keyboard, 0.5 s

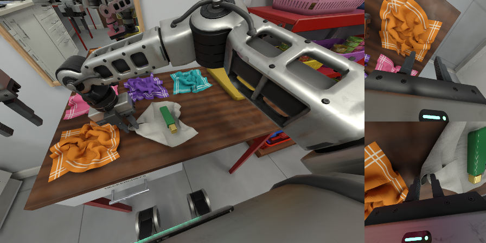R -180 341 259, 19 98 7, 93 -21 31, 25. L -381 226 177, 0 100 0, -83 0 -55, 46. Base. Head -17 50. Camera 1099, 0 77 64, 100 0 0

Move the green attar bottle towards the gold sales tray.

R> d20 r47 w10 k3 q1 j7 z11
